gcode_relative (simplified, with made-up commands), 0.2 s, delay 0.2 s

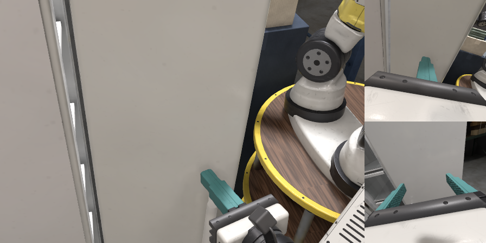R 531 -300 1298, 97 -10 -20, -10 -100 1, 110. L 543 241 1161, 20 -97 -15, -98 -20 3, 0. Camera 737 681 1723, -22 -71 -67, -96 27 4

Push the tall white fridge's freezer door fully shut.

T2 G91 G1 X-1.0 Y-0.8 Z0.2
